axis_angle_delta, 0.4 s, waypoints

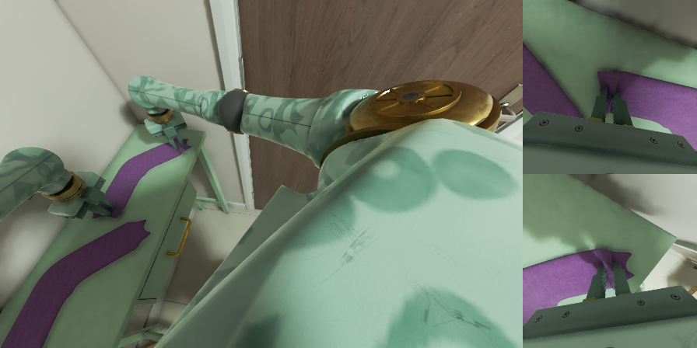R 629 -247 834, -1 0 -100, -40 -92 0, 15. L 599 43 835, 0 -1 -100, 52 -85 1, 12. Base. Camera 111 -56 1347, 32 -44 -84, -81 -59 0

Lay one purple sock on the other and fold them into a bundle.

right position: 0.3 0.8 -0.3; rotation: -0.37 -0.51 0.78 0.1; gripper: 0.7
left position: 0.5 -0.7 -0.4; gripper: 0.5
base: 0.0 0.0 0.0
